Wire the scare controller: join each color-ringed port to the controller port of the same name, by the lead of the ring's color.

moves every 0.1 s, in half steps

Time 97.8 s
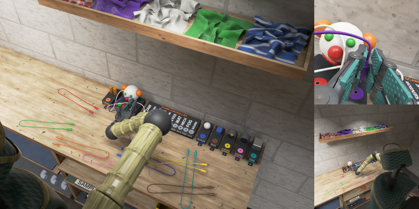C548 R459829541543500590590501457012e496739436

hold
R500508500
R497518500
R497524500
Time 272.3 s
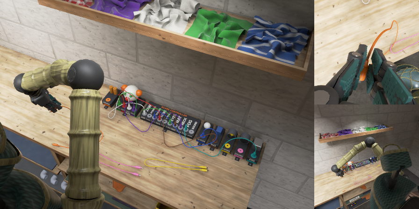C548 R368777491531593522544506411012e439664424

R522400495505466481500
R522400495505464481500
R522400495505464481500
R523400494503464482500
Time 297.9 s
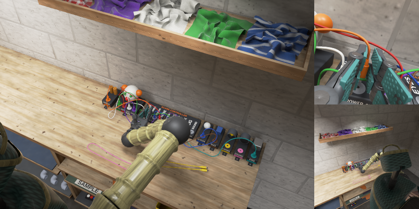C548 R482831529543504590590500457012e515737424

R500522503491500505500
R500522503494500502500
R498518501
R500514500
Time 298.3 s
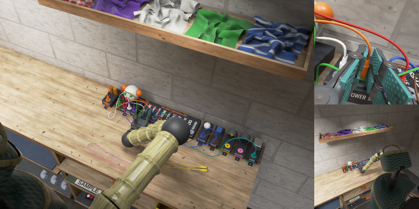C548 R482835529543508590590500457012e515738424

R499510498
hold
hold
R500514500
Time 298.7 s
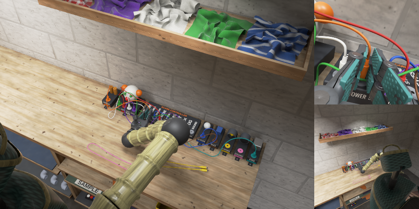C548 R482835529543508590590500457012e514739425

R500522500
R500526500
R500526500
R500528500
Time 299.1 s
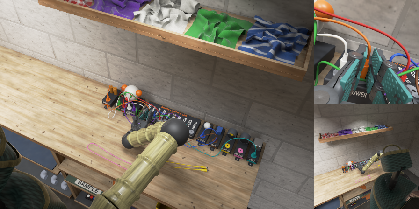C548 R482836529543506590590500457012e514741425

hold
hold
hold
R501518502
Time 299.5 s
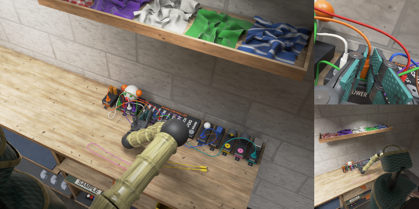C548 R482836529543505590590500457011e514741425

R501512502
R501504502
R500498500
R500496500
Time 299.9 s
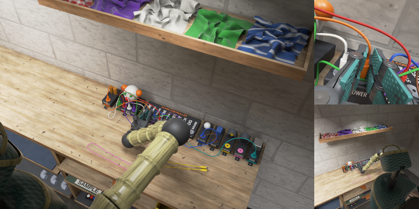C548 R482836529543508590590500457011e515740424

hold
hold
R499498498500500500510
hold
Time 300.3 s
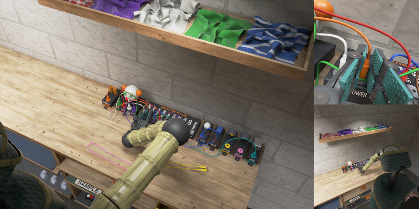C548 R482836529543509590590500457020e515739424

R499498498
hold
R497500497
R493498488
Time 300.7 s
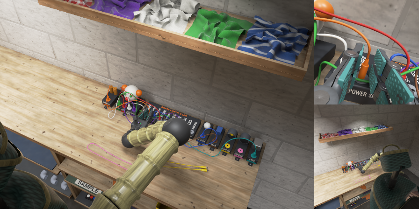C548 R482836528543509590590500457022e515739424

R486492470498498501500e506486495
R479486453497492500500e511470488
R483472444492482499500e528446471
R494456445485468497500
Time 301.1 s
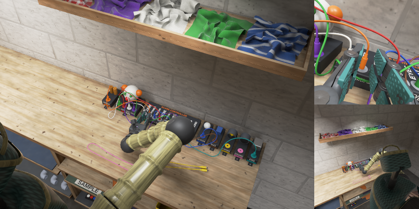C548 R478831518534513593594498466022e518733421

R511442447481458495500
R526452440476456493500
R542458437475456492500
R552466434473456489500e559406389
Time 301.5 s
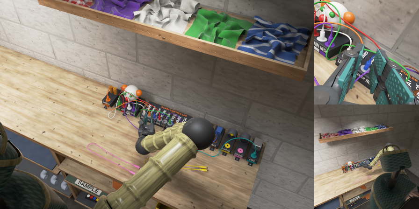C548 R485821505504528596600490499022e532711402

R559472430473458486503e550414388
R564476429472462484500
R569484430469462481500
R573488432466464481500
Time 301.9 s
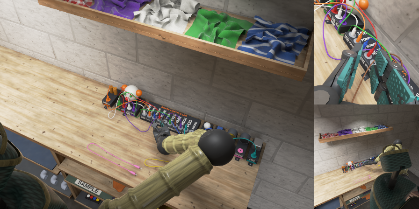C548 R499817490482548586593481530025e543695378

R576492432466466481500
R576494432468466480500
R579498429467466478500
R583502431464468478500e546544392
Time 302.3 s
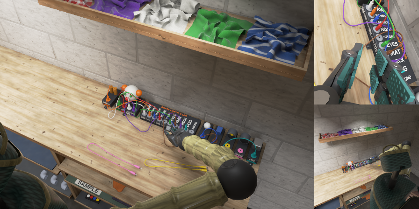C548 R515816475472570565579479557025e554697351

R583504434464468478500e532540416
R583506434465468477500e518526443
R583508434467468476500e507506468
R583510434468468477500e501496486
